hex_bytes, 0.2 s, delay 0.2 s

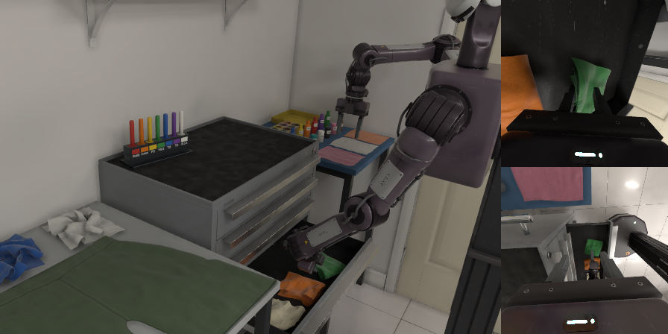R 392 514 1598, -6 99 -9, 86 0 -52, 60. L 299 940 1372, 37 73 57, 40 -68 61, 33. Base. Camera 1545, 3 39 92, 100 -7 0

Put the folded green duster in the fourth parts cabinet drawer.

8008008008008008007337FD7F27D48257F87F998F800800800
